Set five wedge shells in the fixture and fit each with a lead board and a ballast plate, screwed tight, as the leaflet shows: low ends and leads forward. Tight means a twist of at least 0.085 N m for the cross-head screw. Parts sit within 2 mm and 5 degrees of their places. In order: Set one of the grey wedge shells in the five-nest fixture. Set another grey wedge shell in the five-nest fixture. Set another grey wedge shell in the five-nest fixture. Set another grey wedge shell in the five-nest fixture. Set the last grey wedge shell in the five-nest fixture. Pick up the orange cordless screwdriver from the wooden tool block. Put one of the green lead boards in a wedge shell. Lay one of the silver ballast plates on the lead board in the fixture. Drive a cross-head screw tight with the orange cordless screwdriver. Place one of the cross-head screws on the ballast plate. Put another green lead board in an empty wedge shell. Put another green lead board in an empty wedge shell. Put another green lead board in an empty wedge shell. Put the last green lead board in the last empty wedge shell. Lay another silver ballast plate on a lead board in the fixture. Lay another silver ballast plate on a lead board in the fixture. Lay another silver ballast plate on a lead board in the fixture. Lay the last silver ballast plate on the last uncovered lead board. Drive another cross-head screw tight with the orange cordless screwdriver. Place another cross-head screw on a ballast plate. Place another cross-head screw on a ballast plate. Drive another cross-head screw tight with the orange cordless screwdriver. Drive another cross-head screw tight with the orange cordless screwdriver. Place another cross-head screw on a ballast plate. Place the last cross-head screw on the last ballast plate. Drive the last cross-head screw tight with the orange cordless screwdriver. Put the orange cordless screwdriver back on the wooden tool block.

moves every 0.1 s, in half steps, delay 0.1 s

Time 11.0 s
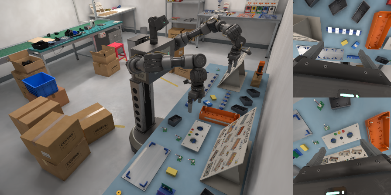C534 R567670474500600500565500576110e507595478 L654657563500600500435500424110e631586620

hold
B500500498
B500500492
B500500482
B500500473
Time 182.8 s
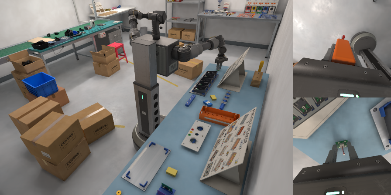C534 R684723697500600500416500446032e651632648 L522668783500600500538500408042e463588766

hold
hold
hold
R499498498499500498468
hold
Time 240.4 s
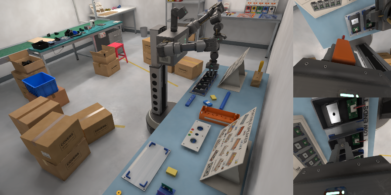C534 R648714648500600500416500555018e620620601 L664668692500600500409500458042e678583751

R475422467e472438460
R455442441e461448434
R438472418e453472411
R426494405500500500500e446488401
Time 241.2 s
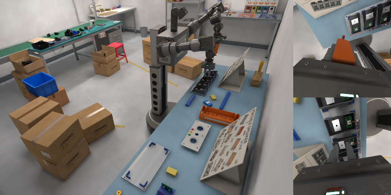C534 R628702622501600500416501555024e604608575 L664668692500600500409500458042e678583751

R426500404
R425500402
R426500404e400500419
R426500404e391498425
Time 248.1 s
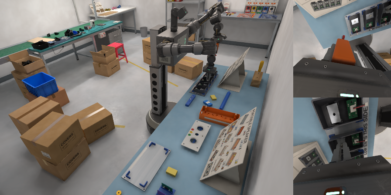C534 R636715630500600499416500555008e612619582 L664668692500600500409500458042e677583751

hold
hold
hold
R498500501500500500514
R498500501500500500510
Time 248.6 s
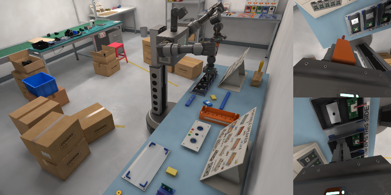C534 R637717630500600500416500555008e612620581 L664668692500600500409500458042e677583751

hold
hold
R500488500 L496498491
R500470500 L488498472
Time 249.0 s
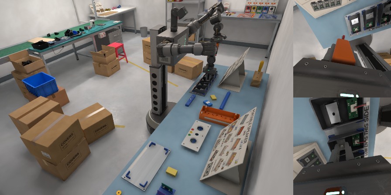C534 R636717630500600500416500555018e612620581 L664668692500600500409500458042e677583751

R497446493e487454495 L479496446
R489426481e475436487 L470496419
R479430457 L464496402
R466454427 L460498393
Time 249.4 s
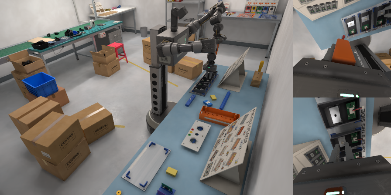C534 R636708629500600500416500555018e609613580 L661668684500600500409500458042e677581741

R454482404 L460498393e478490389
R452496394 L460498393e473492392
R450500395 L462502397e471498397
R451500397 L463512405e473510403
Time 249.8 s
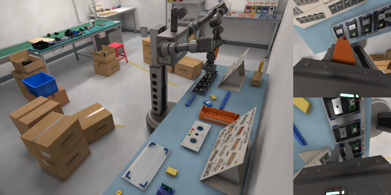C534 R629702613500600500416500555018e597608566 L654668663500600500409500458042e674580720

R452498399498500501500 L473524427e479516422
R454498402 L484534457e494522450
R462500416 L495530485e503520477
R471500438 Le504510494
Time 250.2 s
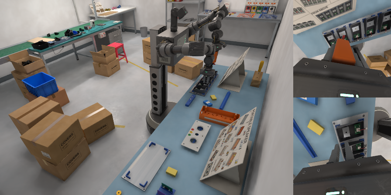C534 R619702593500600500416500555018e581608553 L648672648500600500409501458042e670582704

R482498462 L502504504
R491498484
hold
hold
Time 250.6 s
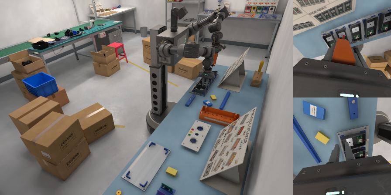C534 R615702584500600500416500555018e573609548 L648674648500600500409500458042e670584703

hold
hold
hold
L500498500
L502504499
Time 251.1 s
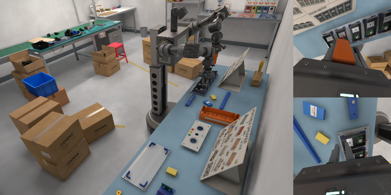C534 R615702584500600500416500555018e573609548 L648674648500600500409500458042e670584703

L502508499
L502510499
L500510500
L498510501
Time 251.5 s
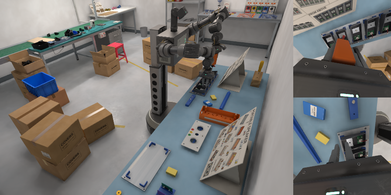C534 R615702584500600500416500555018e573609548 L649676648500600500409500458042e671585702

L498510501
L500510500501502502500
L500510500
L500510500
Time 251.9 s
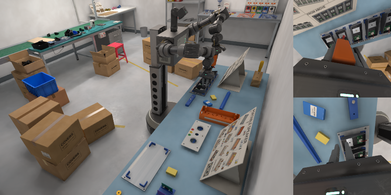C534 R615702584500600500416500555018e573609548 L649679648500600500409500459042e672587702

L498510501
L498510501
L499512503
hold
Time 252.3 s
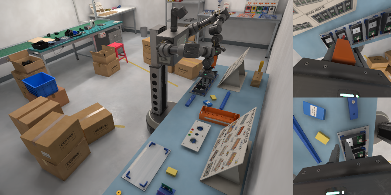C534 R615702584500600500416500555018e573609548 L648680648500600500409500459042e672588701

L501510502
L501510502501502502500
hold
L498508501
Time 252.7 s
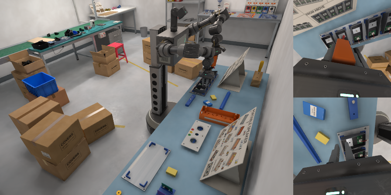C534 R615702584500600500416500555018e573609548 L649680648500600500409500459042e672588701

hold
hold
hold
L499508503501502502500
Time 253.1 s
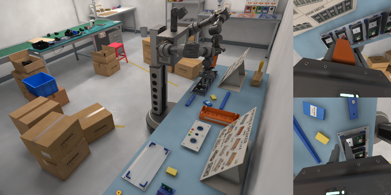C534 R615702584500600500416500555018e573609548 L648680648500600500409500460042e672588701

hold
L501508502
hold
L500510500
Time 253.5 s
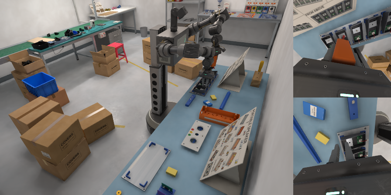C534 R615702584500600500416500555018e573609548 L649680648500600500408500460042e672588701

hold
L498508501500502500500
hold
L499508503
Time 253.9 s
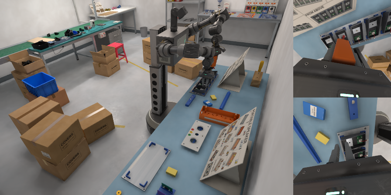C534 R615702584500600500416500555018e573609548 L648681648500600500408500461042e672588701

L501508502
hold
L500508500
hold
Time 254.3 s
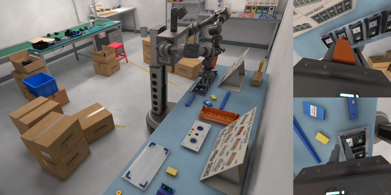C534 R615702584500600500416500555018e573609548 L648681648500600500408500461042e672589701

L500508500501502502500
hold
L501510502
hold
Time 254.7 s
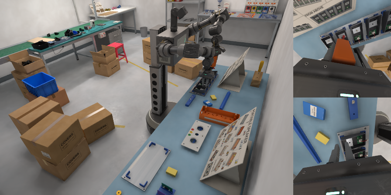C534 R615702584500600500416500555018e573609548 L648681648500600500408500462042e672589701

L499508503
hold
hold
L500508500501502502500
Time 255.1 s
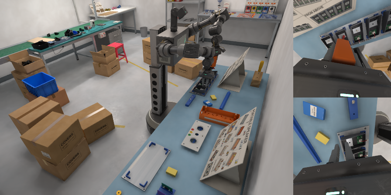C534 R615702584500600500416500555018e573609548 L648681648500600500408500462042e672589701

hold
hold
L499508503
hold
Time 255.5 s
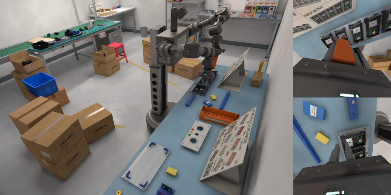C534 R615702584500600500416500555018e573609548 L648681648500600500407500463042e673589701

L498510501
L500508500
L500508500501502502500
hold
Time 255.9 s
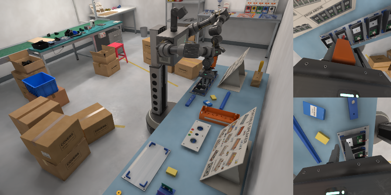C534 R615702584500600500416500555018e573609548 L648682648500600500407500463042e672589700

hold
L499508503
hold
L498508501500502500500
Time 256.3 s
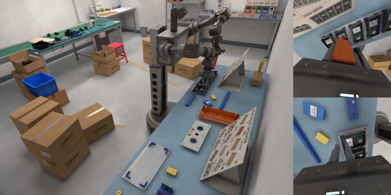C534 R615702584500600500416500555018e573609548 L648682648500600500407500463042e673589701

hold
hold
hold
L501508502501502502500
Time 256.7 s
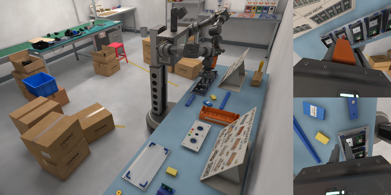C534 R615702584500600500416500555018e573609548 L648682648500600500407500463042e673589700

hold
L501510502
hold
L502498499500502500500
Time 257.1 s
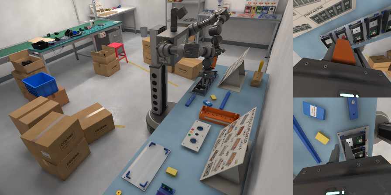C534 R615702584500600500416500555018e573609548 L648682648500600500407500462042e673589700

hold
hold
hold
hold
L500498500499494498500
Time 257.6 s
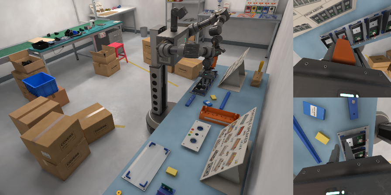C534 R615702584500600500416500555018e573609548 L649682648500600500408500462042e673590701

L500498500499486498500
L500498500500482500500
L500496500500482500500
L500488500
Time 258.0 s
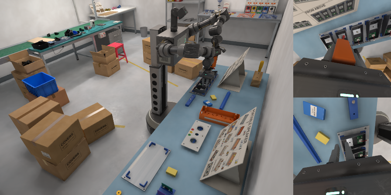C534 R615702584500600500416500555018e573609548 L649682648500600500411500454042e673590700

L498474501
L498454501
L496442495
L478440470
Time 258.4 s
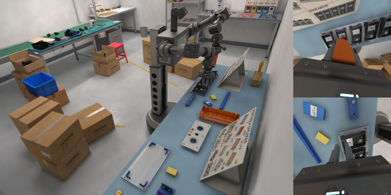C534 R615702584500600500416500555018e573609548 L648676648500600500413500451042e672587702

L458448442e448466455
L444474420e440482428
L442502416e445502419
L457528440e467522434
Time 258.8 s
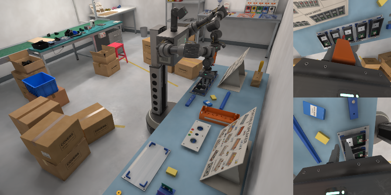C534 R615702584500600500416500555018e573609548 L641669636500600500413500451042e664582695

L478538470e490526461
L495528493
hold
hold
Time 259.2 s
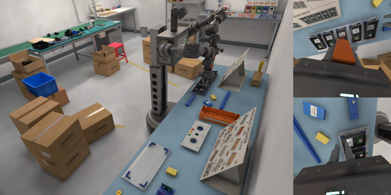C534 R615702584500600500416500555018e573609548 L637674630500600500413500451042e660586685

hold
hold
L502502499
L503506497
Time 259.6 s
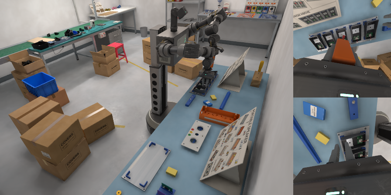C534 R615702584500600500416500555018e573609548 L636674630500600500413500451042e660586686

L503510497
L501510497
L500510500
L500510500
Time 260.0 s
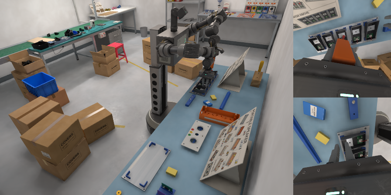C534 R615702584500600500416500555018e573609548 L637677629500600500413500451042e660587685

L501510502
L500510500
L498510501500502500500
L498510501
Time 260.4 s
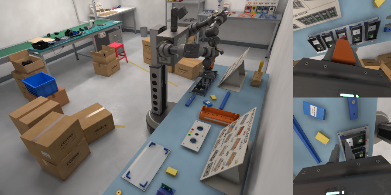C534 R615702584500600500416500555018e573609548 L637679630500600500413500451042e661589684

L500510500
L500510500
hold
hold
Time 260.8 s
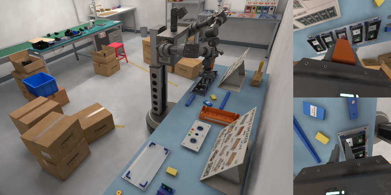C534 R615702585500600500416500555018e573609548 L637680630500600500413500451042e661590683

hold
L500508500500502500500
hold
L501508502
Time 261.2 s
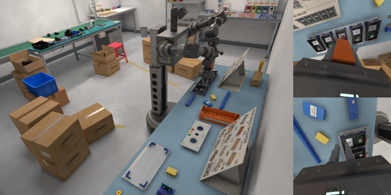C534 R615702584500600500416500555018e573609548 L637680630500600500412500452042e661590683

hold
hold
L500508500
hold
